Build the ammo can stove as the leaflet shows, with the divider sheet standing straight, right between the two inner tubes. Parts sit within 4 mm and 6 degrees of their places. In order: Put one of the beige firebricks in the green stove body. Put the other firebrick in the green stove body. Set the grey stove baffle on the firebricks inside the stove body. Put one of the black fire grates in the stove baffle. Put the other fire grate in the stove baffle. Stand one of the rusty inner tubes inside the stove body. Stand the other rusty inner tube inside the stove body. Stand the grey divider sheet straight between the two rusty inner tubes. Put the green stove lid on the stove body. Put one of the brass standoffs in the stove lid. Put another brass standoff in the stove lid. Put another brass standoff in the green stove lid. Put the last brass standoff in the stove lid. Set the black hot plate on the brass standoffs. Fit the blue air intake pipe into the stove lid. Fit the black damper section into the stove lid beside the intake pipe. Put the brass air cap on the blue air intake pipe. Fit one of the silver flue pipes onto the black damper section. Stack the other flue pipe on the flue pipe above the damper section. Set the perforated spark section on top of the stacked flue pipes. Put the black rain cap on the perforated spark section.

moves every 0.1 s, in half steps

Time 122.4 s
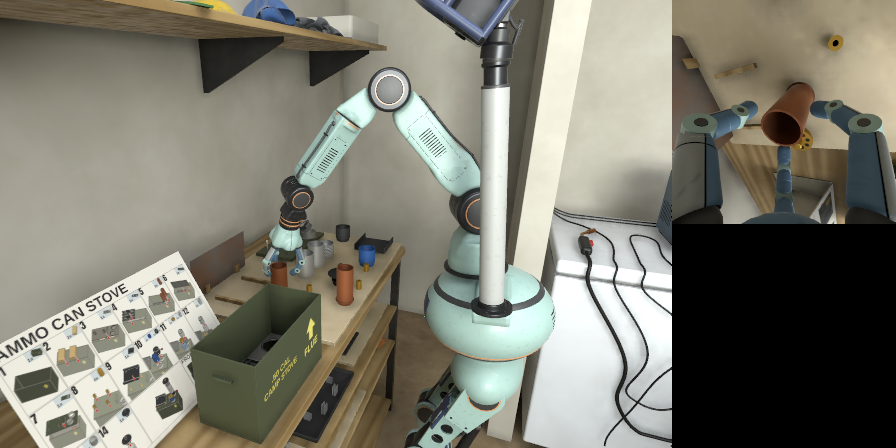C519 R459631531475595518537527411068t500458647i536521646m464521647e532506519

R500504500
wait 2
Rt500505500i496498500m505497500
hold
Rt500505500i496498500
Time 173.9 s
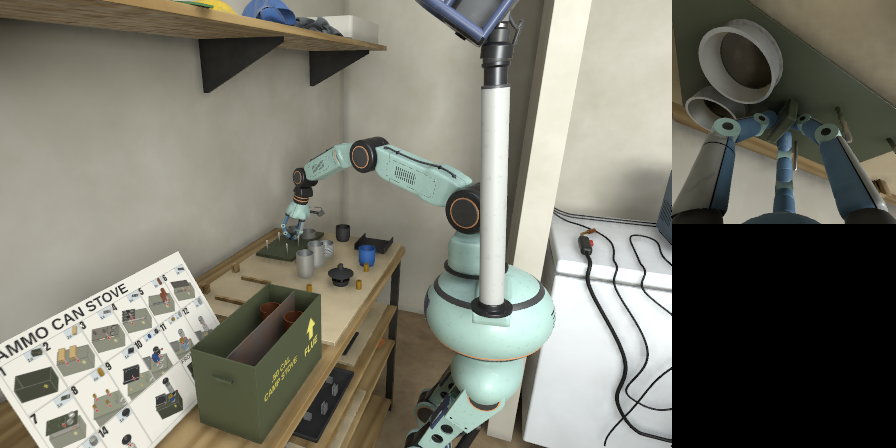C519 R457650641478597509464500407011t500483647i506507648m488508646e527556578

Rt500529481i467478465m532481473
Ri472478470m526483478
Rt500528482m527483477
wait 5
R499496498
Rt500528482i473478472
hold
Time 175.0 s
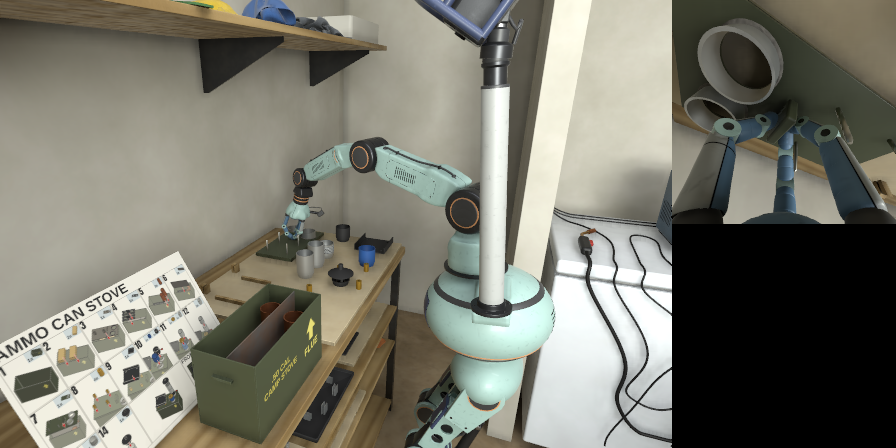C519 R457650642478597509464500407005t500485646i503506646m493506643e527556578

hold
R503476497
R507454494
R514426485
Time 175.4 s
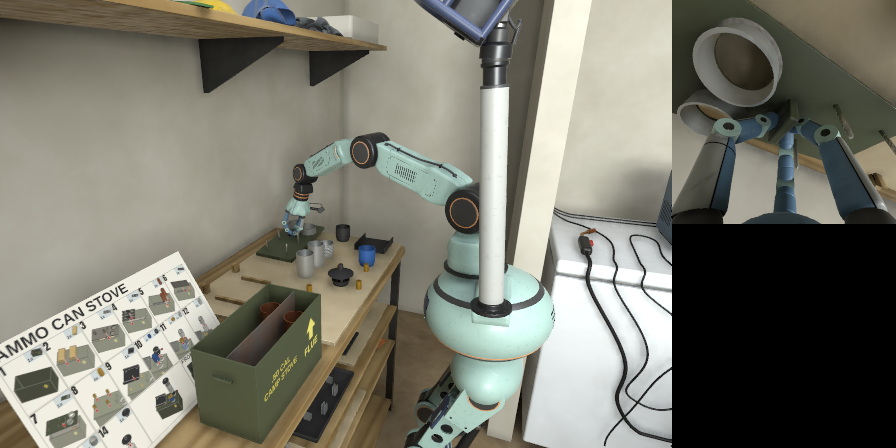C519 R457644641478597509464500407005t500485645i504506646m494507643e527552577

R524406474t500527483i470479468
R528398462
R529400452
R526406440
